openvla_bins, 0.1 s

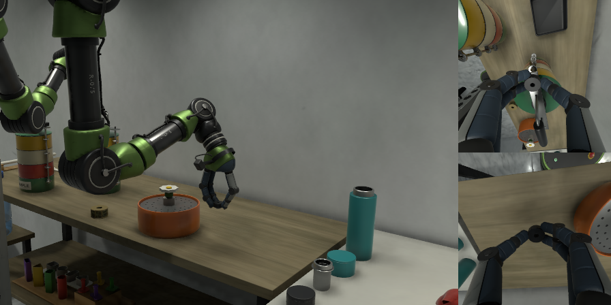R -26 131 1257, -1 98 20, -80 -13 59, 18, tips 0 -17 145, 12 18 147, -12 18 147. L -524 -127 1784, -2 98 20, 80 -11 59, 16, tips 0 16 146, 12 -15 147, -12 -19 147. Base. Camera 1322, 2 -98 -21

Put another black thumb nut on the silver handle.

117 120 140 128 115 125 6 128 128 128 128 128 128 128 128 128 128 128 128 128 128 128 4 128 128 128 128 128 128 128 128 128 128 128 128
